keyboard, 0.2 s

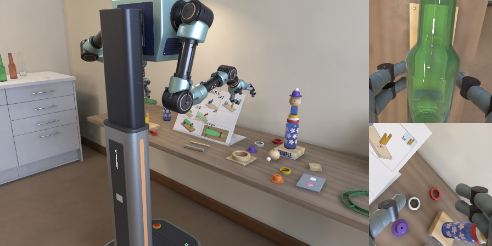R 311 331 1498, 51 62 60, 81 -58 -9, 64, tips 0 -41 146, 12 40 147, -12 40 146. L -275 420 1863, 0 100 0, -68 0 -73, 54, tips 0 37 145, 12 -34 146, -12 -35 147. Base. Camera 605, 0 30 95, 100 0 0

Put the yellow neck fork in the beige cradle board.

L> a28 f22 w22 x15
